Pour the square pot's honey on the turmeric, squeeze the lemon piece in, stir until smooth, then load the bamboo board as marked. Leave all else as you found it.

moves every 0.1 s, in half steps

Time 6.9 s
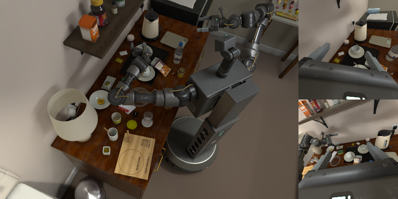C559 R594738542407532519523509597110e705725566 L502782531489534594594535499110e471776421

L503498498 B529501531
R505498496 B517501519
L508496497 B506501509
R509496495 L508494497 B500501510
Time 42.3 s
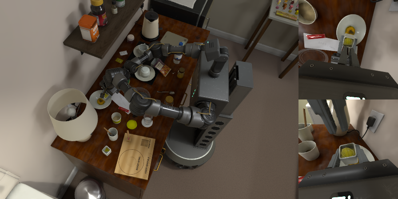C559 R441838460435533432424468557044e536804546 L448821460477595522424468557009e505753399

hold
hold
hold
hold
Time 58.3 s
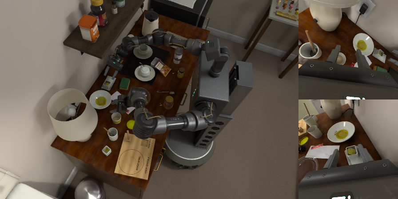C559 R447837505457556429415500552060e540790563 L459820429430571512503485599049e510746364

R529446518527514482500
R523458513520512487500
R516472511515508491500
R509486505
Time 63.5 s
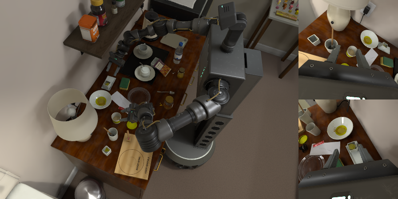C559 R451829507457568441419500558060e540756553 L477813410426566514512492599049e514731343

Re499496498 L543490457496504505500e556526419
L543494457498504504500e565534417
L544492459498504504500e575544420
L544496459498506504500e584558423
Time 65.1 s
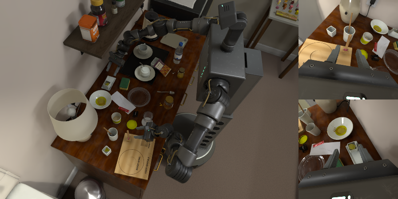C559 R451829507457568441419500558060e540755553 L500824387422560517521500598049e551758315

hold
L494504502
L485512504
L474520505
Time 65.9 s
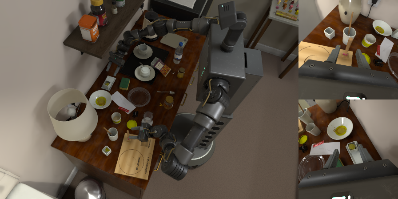C559 R451829507457568441419500558060e540755553 L491830389421559517521500598049e546759319

L470524508
L475518507
L481516505
L490508503
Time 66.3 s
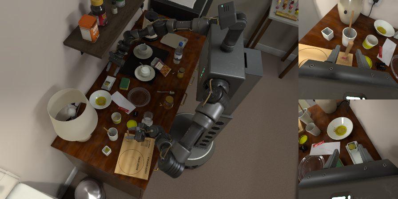C559 R451829507457568441419500558060e540755553 L486834390421559517521500598049e543759321

hold
hold
L500500500500500500460
L500500500500500500460
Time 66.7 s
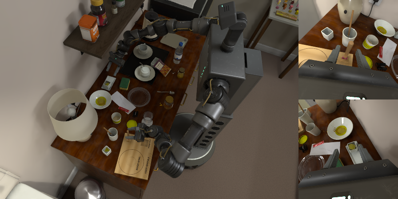C559 R451829507457568441419500558060e540755553 L486834390421559517521500598041e542759321

L500500500500500500460
L500498500500500500466
hold
hold
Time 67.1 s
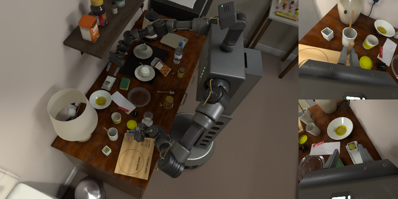C559 R451829507457568441419500558060e540755553 L486834390421559517521500598010e542759321

hold
L502488499
L502472499
L501450502
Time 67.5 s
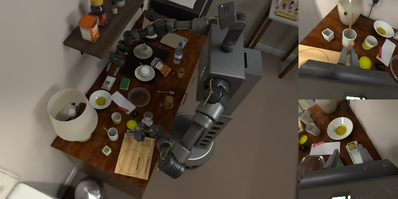C559 R451829507457568441419500558060e540755553 L486831390421559517521500598010e543758321

L500432503
L493422510
L484424522500502500500
L467432548500504500500e465454510
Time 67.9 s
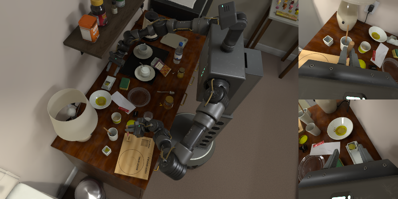C559 R451829507457568441419500558060e540755553 L484817393421559517522500598010e543751317

L450442569500506500500e440456534
L437454586500506500500e421464558
L432464592500506500500e416468572
L430474596500506500500e417478582
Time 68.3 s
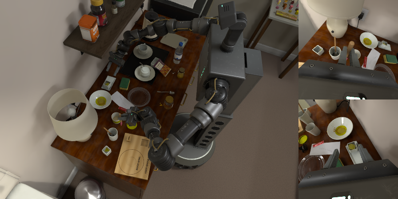C559 R451829507457568441419500558060e540755553 L472809409421558521526500597010e530744326

L430482596500506500500e423486590
L432490598500504500500e431498594
L430494599500506500500e440502596
L430500599500506500500e448506596
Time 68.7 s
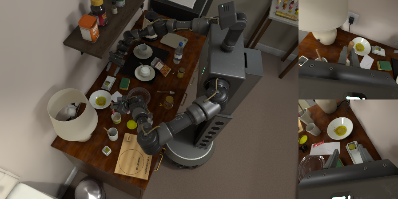C559 R451829507457568441419500558060e540755553 L459807427422558524529500596010e516743344

L432506598500506500500e456510594
L432512598501506502500e462510598
L433520597501506502500e468514600
L432528595501506502500e476520600
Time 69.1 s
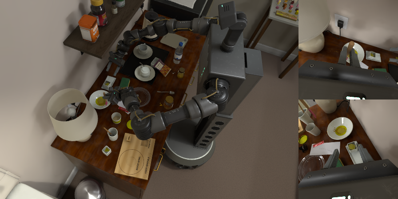C559 R451829507457568441419500558060e540755553 L445809446423558527533500595010e509745362

L435534593500506500500
L439540585500506500500
L447538576500506503500
L461532555
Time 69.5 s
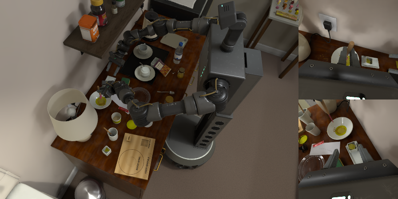C559 R451829507457568441419500558060e540755553 L434817462424557529536500593010e506749382

L477522535
L489512516500502500500
hold
hold
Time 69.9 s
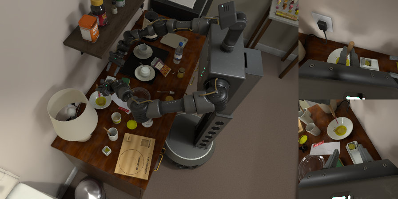C559 R451829507457568441419500558060e540755553 L432819465424557530537500593010e507752389

L499500498
hold
hold
L502512499
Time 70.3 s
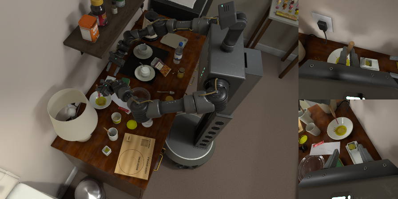C559 R451829507457568441419500558060e540755553 L432819465424557530537500593010e507752389

L502528499
L500550500501500502500
L498562501
L497560502
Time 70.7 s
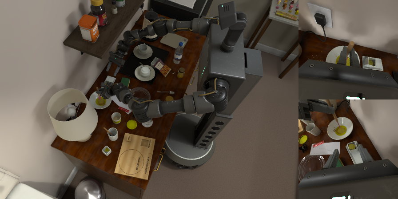C559 R451829507457568441419500558060e540755553 L432828465424557530537500593010e508756391

L494548505
L491534505
L491524502
L490510493
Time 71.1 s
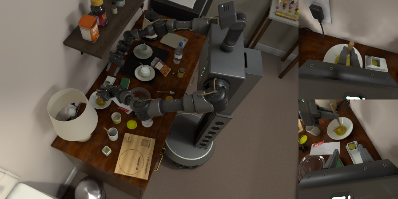C559 R451829507457568441419500558060e540755553 L430835466423557530537500593010e511761396

L492502483
L506498478
L524498479
L535500490
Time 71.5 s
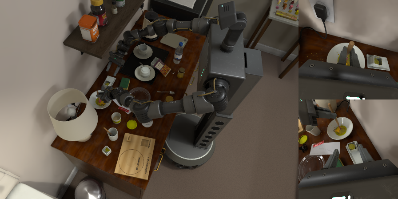C559 R451829507457568441419500558060e540755553 L432835462423557530537500593010e510761392

L535500503
L523500517
L509500528
L490500530
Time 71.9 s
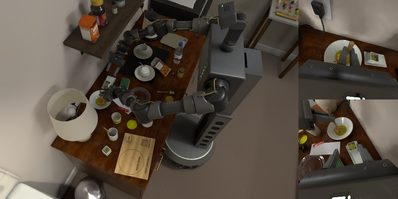C559 R451829507457568441419500558060e540755553 L435835466423557531537500593010e510761392

L475502527
L467500516
L464498502
L470498488
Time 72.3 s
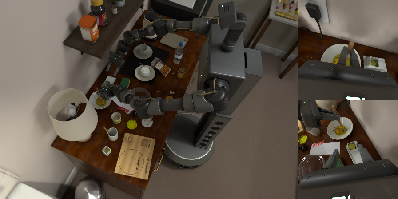C559 R451829507457568441419500558060e540755553 L429835468424557530537500593010e511762399

L483498478
L501500472
L517500469
L530500477
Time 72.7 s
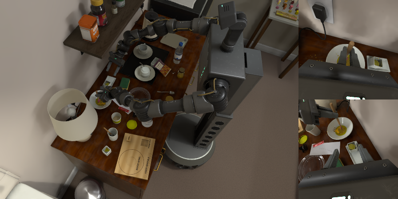C559 R451829507457568441419500558060e540755553 L430835463423557530537500593010e511762395

L537500489
L535500506
L526500518
L509500528
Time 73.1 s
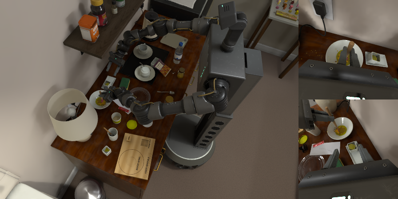C559 R451829507457568441419500558060e540755553 L436835464424557531537500593010e510762390

L492500532
L474500525
L465500517
L464500500
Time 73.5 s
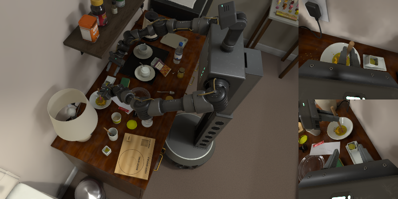C559 R451829507457568441419500558060e540755553 L431835469424557531537500593010e511762398

L471500489
L488502484
L506502485
L523502485
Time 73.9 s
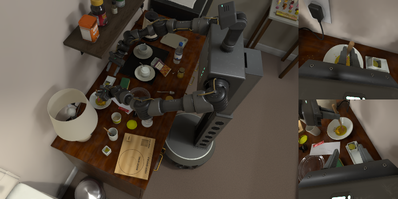C559 R451829507457568441419500558060e540755553 L429836466423557530537500593010e511763398

L535500486
L535498486
L531498491
L516498498
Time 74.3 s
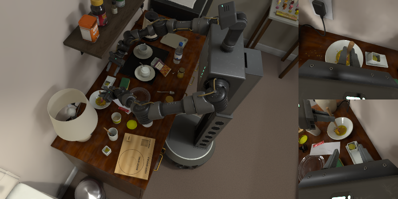C559 R451829507457568441419500558060e540755553 L435835464423557531537500593010e511762391

L499500506
L481502512
L471502515
L465500514
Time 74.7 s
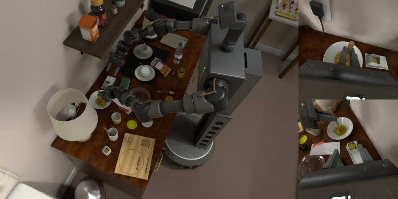C559 R451829507457568441419500558060e540755553 L432836466424557531537500593010e511763394

L467498510
L476496501
L489496489
L505498481
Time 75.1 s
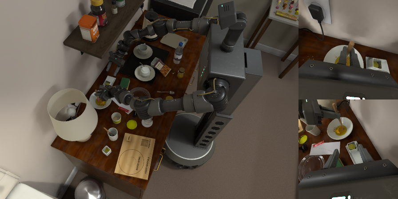C559 R451829507457568441419500558060e540755553 L428835466424557530537500593010e511763398

L519500473
L531500478e494490459
L537498489
L533498507
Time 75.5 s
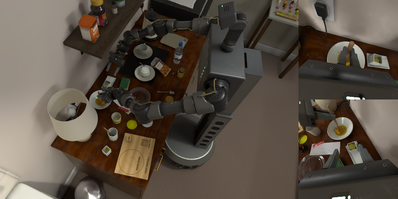C559 R451829507457568441419500558060e540755553 L434835462423557531537500593010e510761391

L525500516
L508500527
L493500530
L475500527
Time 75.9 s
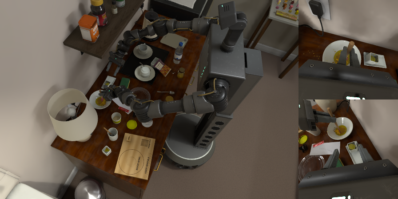C559 R451829507457568441419500558060e540755553 L434835467423557531537500593010e511762394

L466500518
L463500501
L469500489
L481500489
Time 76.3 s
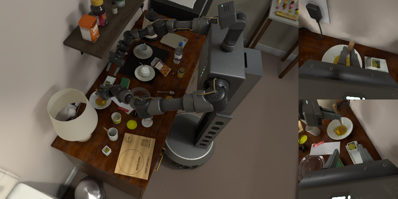C559 R451829507457568441419500558060e540755553 L428835467424557531537500593010e511762400

hold
L499498498
hold
hold
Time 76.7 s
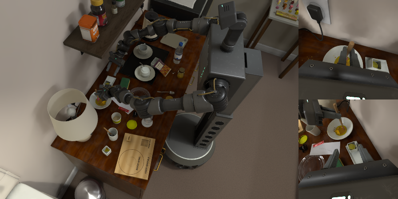C559 R451829507457568441419500558060e540755553 L427835467423557530537500593010e511762400

hold
hold
hold
hold
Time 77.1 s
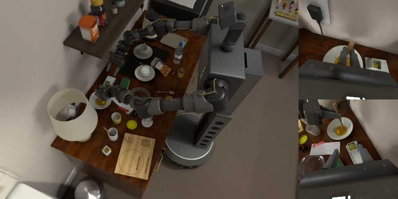C559 R451829507457568441419500558060e540755553 L427835467423557530537500593010e511762400

L502500499
L503500490
L507498480
L515498473
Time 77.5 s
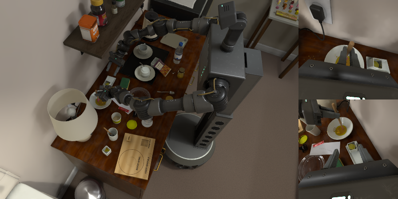C559 R451829507457568441419500558060e540755553 L428835465423557530537500593010e511762398

L525500476
L532502486
L534500494
L529500508
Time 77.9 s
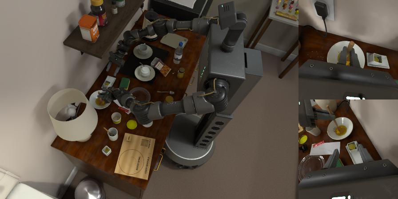C559 R451829507457568441419500558060e540755553 L434835462423557530537500593010e510761391

L521500517
L508500527
L496498528
L481498525
